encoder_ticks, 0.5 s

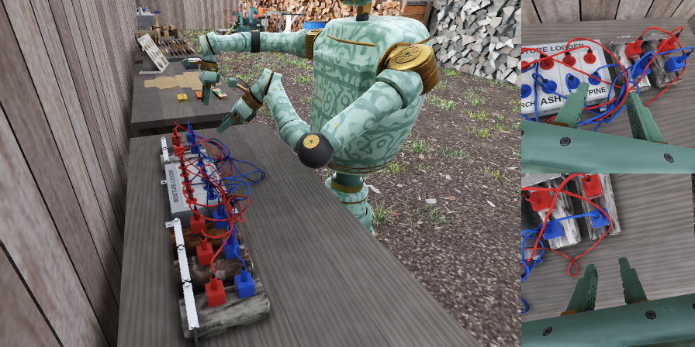R joints 89 62 -81 106 113 -105 77, 488 -332 212, 18 -1 -98, -1 -100 1, 28. L joints 59 6 -70 110 52 -110 92, 475 -82 199, 67 -30 -68, -41 -91 0, 50. Torso joints 383. Base. Camera 671 848 578, -29 -81 -51, -94 33 0
3056,2759,1124,3255,3337,857,2924,28,2722,2122,1254,3297,2642,801,3097,50,383,0,0,2048

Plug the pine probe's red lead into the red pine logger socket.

done
